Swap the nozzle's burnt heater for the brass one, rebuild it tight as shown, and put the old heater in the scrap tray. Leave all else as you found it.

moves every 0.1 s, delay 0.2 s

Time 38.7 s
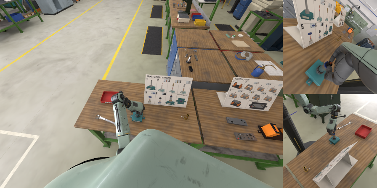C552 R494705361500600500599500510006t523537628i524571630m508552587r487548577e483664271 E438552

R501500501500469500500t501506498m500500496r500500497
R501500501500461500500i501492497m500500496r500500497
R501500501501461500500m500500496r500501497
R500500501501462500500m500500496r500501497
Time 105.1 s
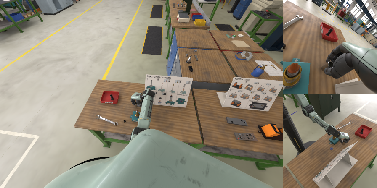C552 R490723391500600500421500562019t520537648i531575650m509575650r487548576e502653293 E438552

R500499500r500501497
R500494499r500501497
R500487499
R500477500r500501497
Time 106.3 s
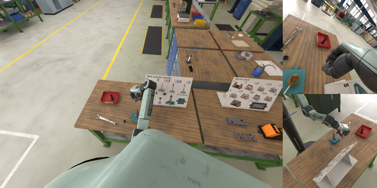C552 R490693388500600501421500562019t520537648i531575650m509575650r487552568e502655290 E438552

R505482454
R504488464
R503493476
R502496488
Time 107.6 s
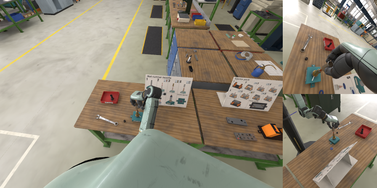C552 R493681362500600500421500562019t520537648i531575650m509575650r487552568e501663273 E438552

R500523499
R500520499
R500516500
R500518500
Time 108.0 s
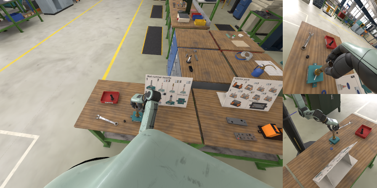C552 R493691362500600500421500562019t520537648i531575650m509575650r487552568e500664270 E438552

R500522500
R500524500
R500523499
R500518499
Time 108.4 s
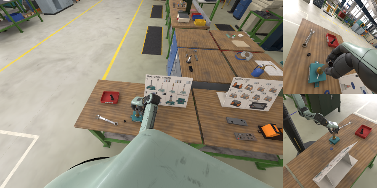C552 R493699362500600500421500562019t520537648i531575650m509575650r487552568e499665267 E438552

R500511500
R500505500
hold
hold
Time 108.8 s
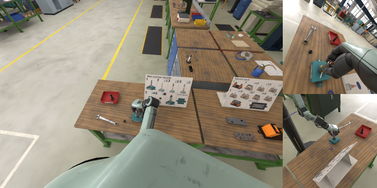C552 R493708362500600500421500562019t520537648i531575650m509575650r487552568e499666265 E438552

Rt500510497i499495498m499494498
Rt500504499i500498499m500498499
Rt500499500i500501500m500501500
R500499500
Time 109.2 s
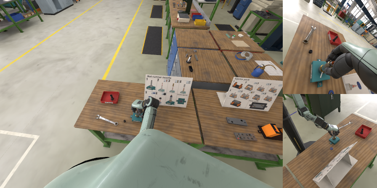C552 R493708362500600500421500562019t520536648i531574650m508575650r487552568e499666265 E438552

Ri500501500m500501500
Rt500499500i500501500m500501500
Rt500497500i500503500m500503500
Rt500493500i500507500m500507500r500498503
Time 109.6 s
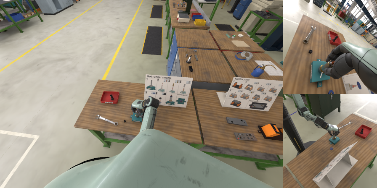C552 R493708362500600500421500562023t520535649i531576650m508577650r487552568e499666265 E438552

Rt500491500i499510500m500509500r500499506
R500495500i499508500m500508500r500499506
R500485500m500504500r500499507
R500474500i500502500r500499506
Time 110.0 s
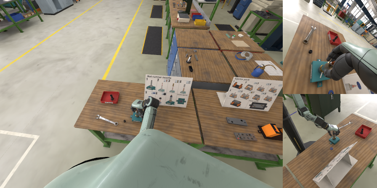C552 R493708362500600500421500562039t519527649i531585650m508585650r487550572e499666265 E438552

R500464500r500498505
R500462500
R499469500
R499480500
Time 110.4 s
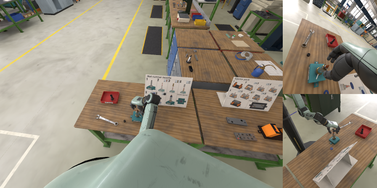C552 R493695362500600501421500562044t519525649i531588650m508588650r487549579e500665268 E438552

R500490500
hold
hold
hold
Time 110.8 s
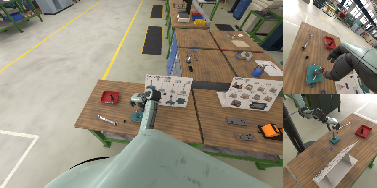C552 R493687362500600500421500562044t519525649i531588650m508588650r487548580e500664271 E438552

Rt500497501i500504501m499497498
Rt500487502i497515503m498482488
Rt500475501i493527501m498468466
Rt500469498i492527498m500472452
Rt500475497i493521496m501485459
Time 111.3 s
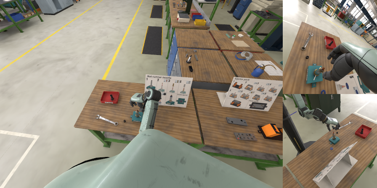C552 R493688362500600500421500562051t519517650i529598652m507575642r487548580e500664271 E438552

Ri495511497
Rm501497492
Rm500500494
R500501500t500505501i500499500
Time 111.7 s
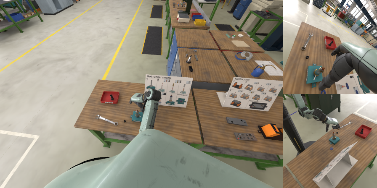C552 R493688362500600500421500562082t519487648i520625649m508553595r487548580e500664271 E438552

R505506502t500508501i500496501
R513514505t500511501i500493501
R521523509t500511500i500491501
R528530512t500511500i500490501
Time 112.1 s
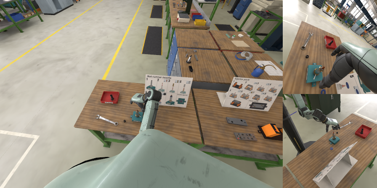C552 R495690363500600500421500562074t519494649i520622649m508553590r487548580e501664271 E438552

R533535514t500510500i500490500
R535538514t500509499i500490500
R534537514t500510492i499490497
R531533512t502512485i500490492
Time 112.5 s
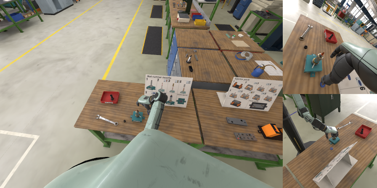C552 R508704368499600499421500561054t519507649i520608650m508553590r487548580e505662274 E438552

R524525509t502509484i501490487
R516517506i502491484
R508509504t501504494i502492489
R503503502t500504497i501496494
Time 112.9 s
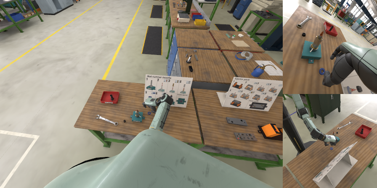C552 R520717373499600499421500562033t522521633i520594639m508553590r487548580e511658280 E438552

R501500500t500502499i500500501
Rt500508497i501494497m500500498r500501498
Rt500499499i500498499m500499500r500501500
Rt500499500
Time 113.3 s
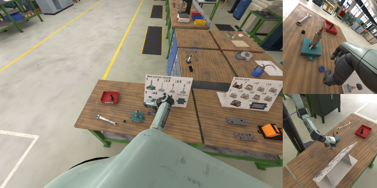C552 R522719374500600500421500562027t522525630i522589632m508553589r487548580e513657282 E438552

Rt500497501m500500501r500499501
hold
Ri500501500
hold
R500501500
R500510500
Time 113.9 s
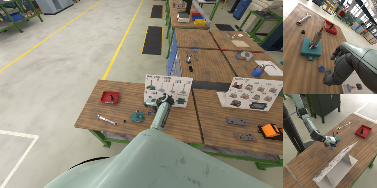C552 R522719374500600500421500562025t522525629i522587630m508553589r487548579e512658281 E438552

R500521500
R500529500
R500531500
R500525500
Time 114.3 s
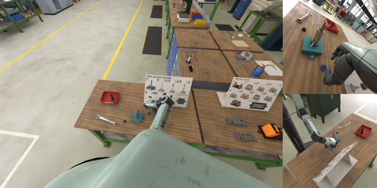C552 R522725374500600500421500562025t522525629i522587630m508553589r487548579e513657282 E438552

R500517500
R500509500
R500503499
hold
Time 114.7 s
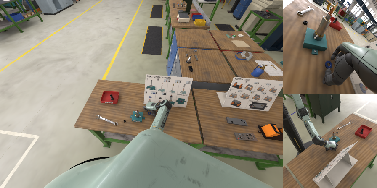C552 R521735374500600500421500562025t522525629i522587630m508553589r487548579e514656284 E438552

Rt500503500i500498501
Rt500505500i500496501
Ri500495501
Rt500503500i500495500
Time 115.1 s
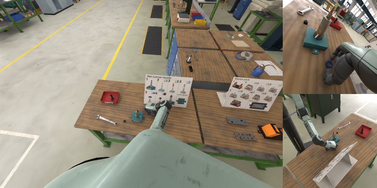C552 R522735374500600500421500562025t522526629i522587630m508553589r487548579e514656284 E438552

Rt500502500i500495500
Rt500502500i500495500
Rt500502500i500495500
Rt500503500i500495500
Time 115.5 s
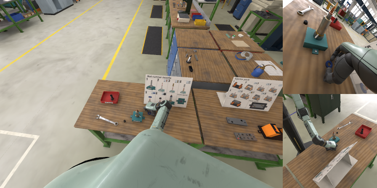C552 R522735374500600500421500562016t522531629i523580630m508553589r487548579e514656284 E438552

Rt500503500i500495500
Rt500500499i500499499
Rt501502498i501497498m500500497r500501497
Rm500500496r500500496
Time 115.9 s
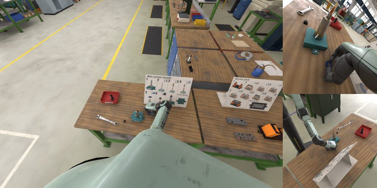C552 R522735374500600500421500562012t522533629i523577631m508553589r487548579e514656284 E438552

Ri500498500
Ri500497500m500500496r500500497
Rt499502499m500500496r500500497
Ri501496499r500500497
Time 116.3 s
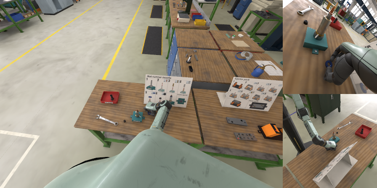C552 R522735374500600500421500562012t523533628i524577630m508553586r487548576e514656284 E438552

Rt500503499m500500496r500501497
R499499500
R499493500m500501497r500501498
R500484500
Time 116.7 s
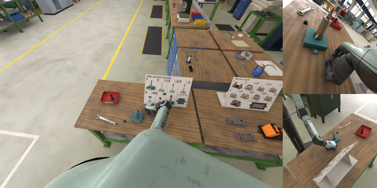C552 R522735374500600500421500562012t523534629i524577630m508553580r487549572e514656284 E438552

R500471500r500501498
R500460500
R500454500
R499452500
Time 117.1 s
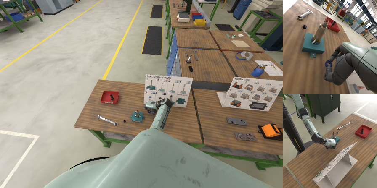C552 R521726374500600500421500562012t523534629i524577631m508554578r487550570e513657282 E438552

R496452499
R488458496
R473470490
R460481485
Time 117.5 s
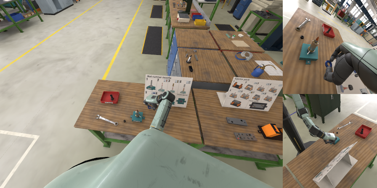C552 R520705373500600501421500562012t523534629i524577631m508554578r487550569e512658280 E438552

R451487482
R453491482
R465494486
R478496492
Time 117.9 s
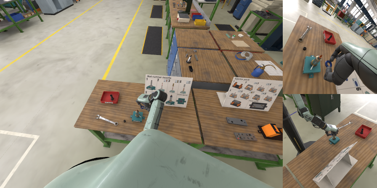C552 R502696366501600500421500562012t523534629i524577631m508554578r487550569e505662274 E438552

R490498497
R497500499
hold
hold
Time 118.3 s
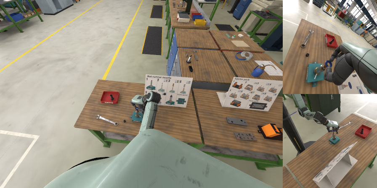C552 R494695363500600500421500562012t523534629i524577631m508554578r487550569e500664270 E438552

hold
hold
R500500500
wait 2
R499510499
R499520499
